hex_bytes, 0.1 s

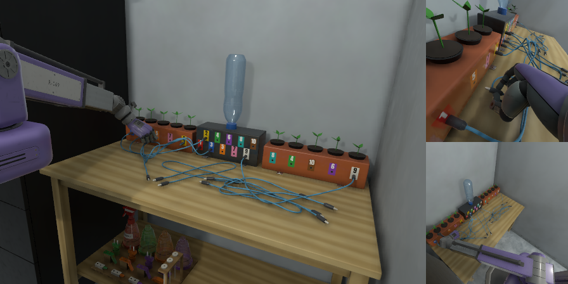R -273 409 1264, 16 91 39, 90 3 -43, 0, tips 17 36 105, 19 56 103, 7 32 69, -8 28 63, -17 31 55. Base. Camera 444, 1 30 96, 100 -5 0

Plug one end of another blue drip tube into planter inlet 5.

8427FA825800800800FF6800800800800800800800800800800800800800800800800800800
